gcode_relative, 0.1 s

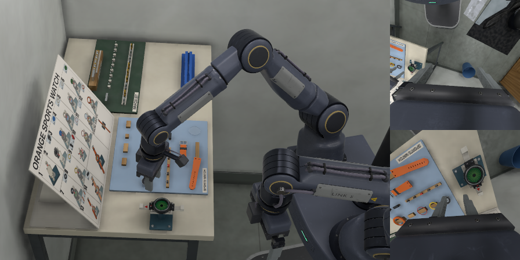R 569 -158 86, 0 0 -100, 60 80 0, 40. L 399 198 321, 0 0 -100, 0 100 0, 110. Base. Camera 763 766 1384, -21 -63 -75, -97 25 6

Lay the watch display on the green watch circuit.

T1 G91 G1 X1.5 Y-11.0 Z-10.1 A0.1 B0.0 C-0.3 S40.1
